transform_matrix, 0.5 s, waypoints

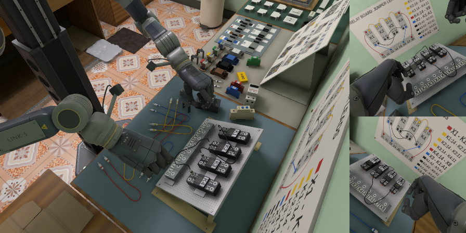R 542 -142 186, 22 13 -97, 95 19 25, 4, tips 18 33 105, 18 60 106, 6 43 73, -10 40 65, -21 40 58. L 518 107 129, 41 -25 -88, -89 12 -45, 9, tips 17 -30 106, 17 -65 108, 6 -43 74, -10 -40 66, -21 -39 60. Base. Camera 746 -315 734, -37 46 -80, 82 58 -5
right matrix: -0.219 0.950 0.223 0.542 0.972 0.193 0.132 -0.142 0.083 0.246 -0.966 0.186; gripper: 0.004; thumb: 0.018 0.033 0.105; index: 0.018 0.060 0.106; middle: 0.006 0.043 0.073; ring: -0.010 0.040 0.065; little: -0.021 0.040 0.058
left matrix: -0.216 -0.886 0.411 0.518 -0.961 0.119 -0.248 0.107 0.171 -0.449 -0.877 0.129; gripper: 0.009; thumb: 0.017 -0.030 0.106; index: 0.017 -0.065 0.108; middle: 0.006 -0.043 0.074; ring: -0.010 -0.040 0.066; little: -0.021 -0.039 0.060
base: 0.000 0.000 0.000

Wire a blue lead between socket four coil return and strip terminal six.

right matrix: -0.077 0.997 0.003 0.450 0.997 0.077 0.001 -0.084 0.001 0.003 -1.000 0.066; gripper: 0.007; thumb: 0.018 0.031 0.106; index: 0.018 0.062 0.107; middle: 0.006 0.043 0.074; ring: -0.010 0.040 0.066; little: -0.021 0.040 0.059
left matrix: -0.245 -0.965 -0.089 0.398 -0.901 0.261 -0.347 0.111 0.358 -0.005 -0.934 0.131; thumb: 0.018 -0.030 0.107
